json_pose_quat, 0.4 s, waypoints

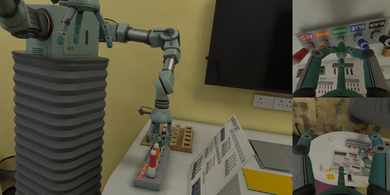R 377 -243 516, 0 0 -100, 0 100 0, 142, tips 0 -82 147, 71 41 147, -71 41 147. L 498 97 126, 1 1 -100, -65 76 0, 21, tips 0 19 146, 15 -9 146, -16 -9 146. Base. Camera 957 -818 534, -50 84 -21, 85 52 9
{"right": {"position": [0.377, -0.243, 0.516], "rotation": [0.001, 0.000, -1.000, 0.000], "gripper": 0.142, "thumb": [0.000, -0.082, 0.147], "index": [0.071, 0.041, 0.147], "middle": [-0.071, 0.041, 0.147]}, "left": {"position": [0.498, 0.097, 0.126], "rotation": [0.008, -0.346, 0.938, 0.005], "gripper": 0.021, "thumb": [0.000, 0.019, 0.146], "index": [0.015, -0.009, 0.146], "middle": [-0.016, -0.009, 0.146]}, "base": [0.000, 0.000, 0.000]}

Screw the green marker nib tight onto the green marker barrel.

{"right": {"rotation": [0.001, 0.000, -1.000, 0.001]}, "left": {"position": [0.498, 0.097, 0.125], "rotation": [0.007, -0.414, 0.910, 0.006], "gripper": 0.027, "thumb": [0.000, 0.022, 0.146], "index": [0.018, -0.011, 0.146], "middle": [-0.019, -0.011, 0.146]}}
